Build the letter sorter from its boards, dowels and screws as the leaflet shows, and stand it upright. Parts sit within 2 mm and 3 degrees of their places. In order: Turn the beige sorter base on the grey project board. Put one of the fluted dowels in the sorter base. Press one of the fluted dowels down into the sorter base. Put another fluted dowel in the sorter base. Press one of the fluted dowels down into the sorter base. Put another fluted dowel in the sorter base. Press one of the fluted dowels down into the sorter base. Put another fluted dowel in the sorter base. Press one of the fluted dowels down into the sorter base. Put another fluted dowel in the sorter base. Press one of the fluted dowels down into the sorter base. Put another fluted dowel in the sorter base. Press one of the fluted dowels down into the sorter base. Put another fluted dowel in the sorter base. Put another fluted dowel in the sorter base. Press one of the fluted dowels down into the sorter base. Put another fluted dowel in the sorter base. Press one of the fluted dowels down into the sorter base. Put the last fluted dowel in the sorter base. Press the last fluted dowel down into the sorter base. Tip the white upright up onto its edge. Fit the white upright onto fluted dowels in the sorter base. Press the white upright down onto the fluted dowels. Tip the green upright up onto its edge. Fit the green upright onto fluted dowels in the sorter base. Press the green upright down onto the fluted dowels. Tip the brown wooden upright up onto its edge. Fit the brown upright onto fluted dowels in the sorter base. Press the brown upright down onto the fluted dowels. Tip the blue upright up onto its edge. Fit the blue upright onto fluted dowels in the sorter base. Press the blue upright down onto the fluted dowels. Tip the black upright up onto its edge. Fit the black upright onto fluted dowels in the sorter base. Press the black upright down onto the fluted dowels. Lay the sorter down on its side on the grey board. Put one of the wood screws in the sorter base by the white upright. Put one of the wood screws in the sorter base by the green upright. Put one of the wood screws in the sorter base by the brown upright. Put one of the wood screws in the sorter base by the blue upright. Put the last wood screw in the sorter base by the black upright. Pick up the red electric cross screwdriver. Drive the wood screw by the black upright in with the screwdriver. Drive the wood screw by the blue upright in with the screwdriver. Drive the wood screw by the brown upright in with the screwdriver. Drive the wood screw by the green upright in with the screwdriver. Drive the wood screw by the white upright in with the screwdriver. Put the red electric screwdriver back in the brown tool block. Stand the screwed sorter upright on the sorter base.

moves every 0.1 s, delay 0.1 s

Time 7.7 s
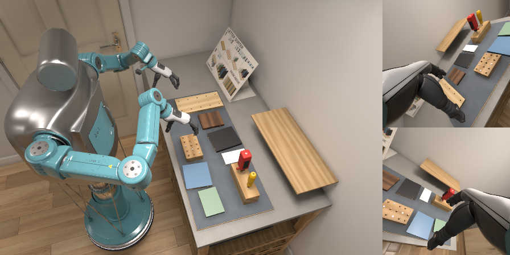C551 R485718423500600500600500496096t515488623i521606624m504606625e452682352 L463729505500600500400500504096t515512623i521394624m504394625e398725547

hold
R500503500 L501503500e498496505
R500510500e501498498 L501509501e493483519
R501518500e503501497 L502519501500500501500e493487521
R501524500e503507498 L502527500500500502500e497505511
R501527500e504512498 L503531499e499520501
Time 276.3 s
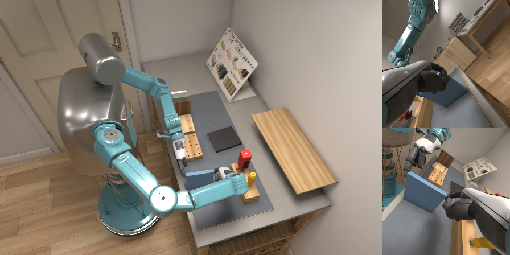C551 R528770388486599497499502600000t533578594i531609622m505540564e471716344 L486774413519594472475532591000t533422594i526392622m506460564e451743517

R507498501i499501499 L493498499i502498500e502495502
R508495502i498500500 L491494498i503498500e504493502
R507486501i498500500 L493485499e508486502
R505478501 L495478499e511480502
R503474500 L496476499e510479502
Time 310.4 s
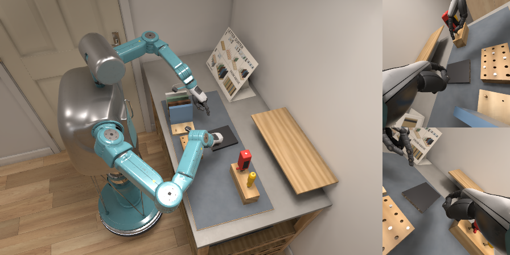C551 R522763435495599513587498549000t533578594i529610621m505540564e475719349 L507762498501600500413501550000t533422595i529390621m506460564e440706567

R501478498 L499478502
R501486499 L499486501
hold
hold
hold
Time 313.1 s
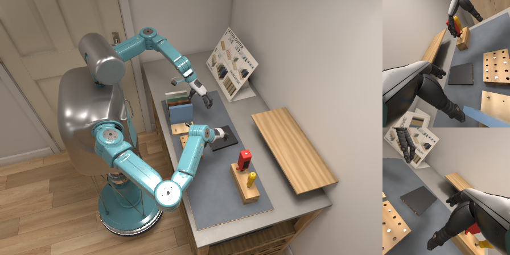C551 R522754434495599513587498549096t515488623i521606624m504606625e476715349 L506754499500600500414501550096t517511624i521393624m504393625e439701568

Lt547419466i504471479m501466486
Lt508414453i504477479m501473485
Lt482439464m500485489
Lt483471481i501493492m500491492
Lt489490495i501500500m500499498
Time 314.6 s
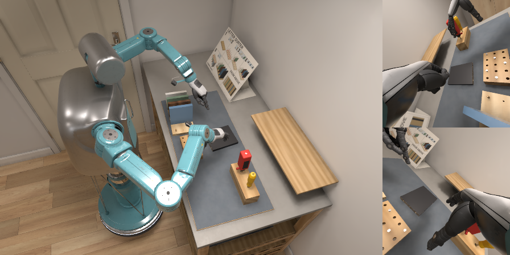C551 R522754434495599513587498549096t515488623i521606624m504606625e476715349 L506754499500600500414501550000t535418595i528393624m506460564e439701568

Rt558560485i504528483m500526493 Lt499502500i501497498
Rt546583465i505535474m500536484 Lt500501499i501497498
Rt505585453i504528476m500529483 Li501497498
Rt482558466i502513487m500519485 Li501496497
Rt485525484 Li500496497
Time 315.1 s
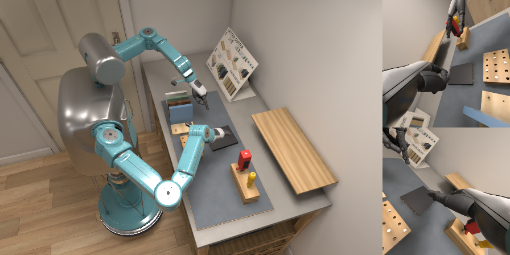C551 R522754434495599513587498549052t579574592i526638604m504644611e476715349 L506754499500600500413501550000t533422594i528394624m505460564e439701568

Rt490507498i501500500m501501499 Li500496497
Rt494496508i502496504m501472518 Li500496497
Rt488489514i503485512m501415515 Li501496497
Rt482483515i502476516m501395473 Li501496497
Rt477484510m501428443 Li501496497
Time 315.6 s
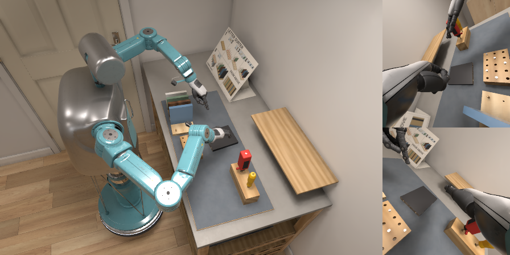C551 R522754434495599513587498549012t555595585i528632609m505613625e476715349 L506754499500600500413501550000t533422594i528394624m505460564e439701568

Rt484489505i501491504m501474452
Rt491497500i500498500m500497481 Li500496497
Rt498497501i500499500m500500493 Li500496497
Rt500498500i500501499m500501495 Li500496497
R503503501t500499499i500502498m500501496 L503504501i501496497
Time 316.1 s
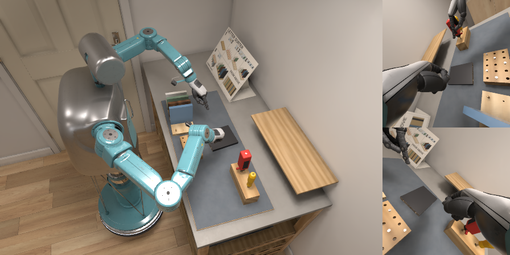C551 R522754434495599513587498549000t532580595i528608623m506539568e476715349 L506754499500600500414501550000t533422594i528394624m505460564e439701568

R507509504t500499499i501503498 L508509503i501496497
R513519509i501504498 L515519506i501496497
R519528513 L521527509i501496497
R523534516 L526534510i500496497e509515490
R526537518500499499500 L529537510500500500500i500496497e512516486
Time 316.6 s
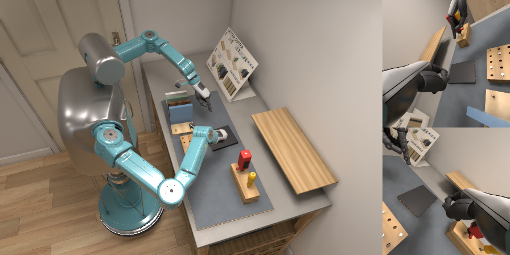C551 R527762438494599513587499549000t533578594i528606624m506540564e478719353 L512761501500600500413500550000t533422594i528394624m505460564e441706566

R527539518 L530539511i500496497
R527539518e510515528 L530539512i501496497
R526537517e509514528 L529538512i501496497
R524535516e507514528 L526536510i501496497
R518531512 L520531507i500496497
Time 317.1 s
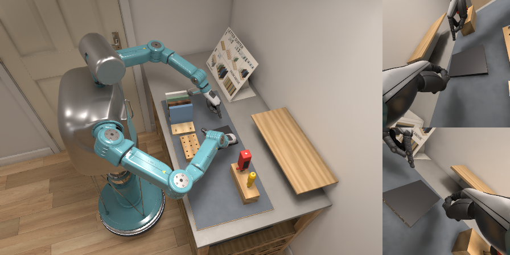C551 R541781447494599513587499550000t533578594i529606624m506540564e484727367 L527781507499600499414500550000t533422594i528394624m505460564e447716557

R512524508 L514523505i500496497
R506517504 L507516503i500496497
R502510502 L503509501i501497497
R501505500 L500505500
Li500502499
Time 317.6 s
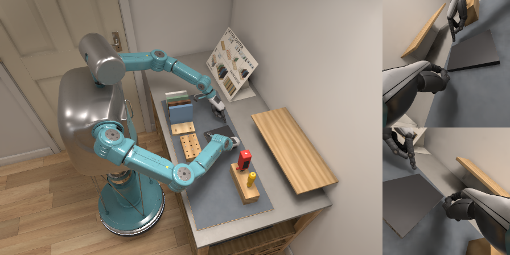C551 R547793451495599513587498550000t533578594i529606624m506540564e485732376 L533792509500600499414500550000t533422594i528392623m505460564e450723550

Li500498499
hold
hold
R500502501 L501501500
R501504502 L502503499
R502506503 L502506498501500501500
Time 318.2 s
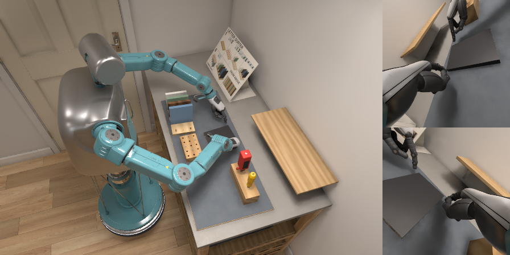C551 R547794451495599513587498550000t533578594i529606624m506540564e485733376 L534793509500600500413500550000t533422594i529390621m505460564e450724550

R503507503 L501508498
R502509501 L500509499
R501509500 L500509500
R500507500 L501507500
R500505501 L501504500
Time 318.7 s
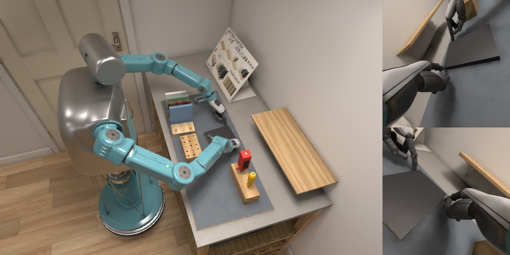C551 R548798452495599513587498550000t533578594i529606624m506540564e485735378 L534797509499600500413499550000t533422594i529390621m505460564e451726547

L500502500
Ri500504497
Ri500504497
Ri500504496
Ri501505496
R499501502 L501500498
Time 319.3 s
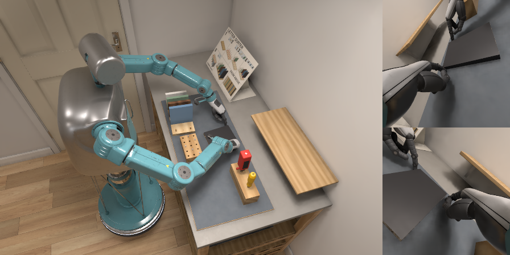C551 R548799452495599513587498550000t533578594i528608623m506540564e485735379 L534798509499600500413499550000t533422594i529390621m505460564e451727546

R498500505i500501499 L502500495
R497500506i500500501 L502500493
R498500505i500499501 L502500494
R499500504
Li502497499
